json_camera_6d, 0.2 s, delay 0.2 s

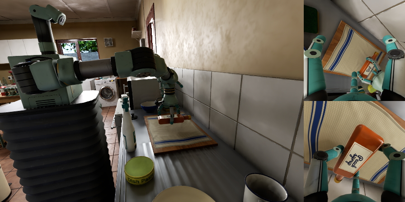R 106 103 820, 6 96 27, -7 -26 96, 94, tips 0 -38 149, 51 37 147, -51 37 146. L 130 -69 987, 47 87 10, 83 -40 -40, 142, tips 0 82 147, 71 -41 147, -71 -41 147. Base. Camera 407, -7 -96 -27
{"right": {"position": [0.106, 0.103, 0.820], "rotation": [-0.996, 0.077, -0.054, -0.073, -0.264, 0.962], "gripper": 0.094, "thumb": [0.000, -0.038, 0.149], "index": [0.051, 0.037, 0.147], "middle": [-0.051, 0.037, 0.146]}, "left": {"position": [0.130, -0.069, 0.987], "rotation": [0.307, -0.275, 0.911, 0.825, -0.400, -0.399], "gripper": 0.142, "thumb": [0.000, 0.082, 0.147], "index": [0.071, -0.041, 0.147], "middle": [-0.071, -0.041, 0.147]}, "base": [0.000, 0.000, 0.000]}

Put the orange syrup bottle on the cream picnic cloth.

{"right": {"position": [0.096, 0.122, 0.877], "rotation": [-0.992, 0.095, -0.088, -0.111, -0.269, 0.957], "gripper": 0.079, "thumb": [0.000, -0.013, 0.142], "index": [0.046, 0.025, 0.147], "middle": [-0.045, 0.024, 0.147]}, "left": {"position": [0.130, -0.069, 0.988], "rotation": [0.307, -0.274, 0.911, 0.825, -0.401, -0.398], "gripper": 0.142, "thumb": [0.000, 0.082, 0.147], "index": [0.071, -0.041, 0.147], "middle": [-0.071, -0.041, 0.147]}, "base": [0.000, 0.000, 0.000]}
